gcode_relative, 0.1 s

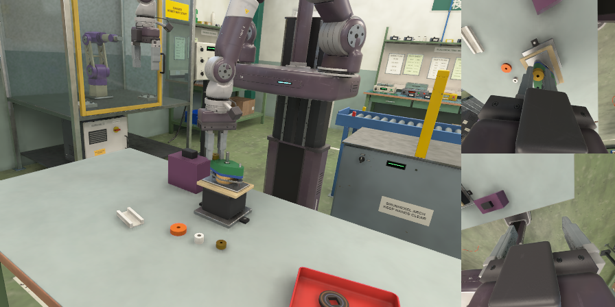R 325 -384 369, 0 -1 -100, 0 -100 1, 94. L 398 21 167, 0 0 -100, -87 50 0, 22. Base. Camera 1006 547 438, -75 -58 -31, -63 77 7

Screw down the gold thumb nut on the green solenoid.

T2 G91 G1 X0.4 Y-0.1 Z-0.1 A0.1 B0.0 C-11.9 S12.5
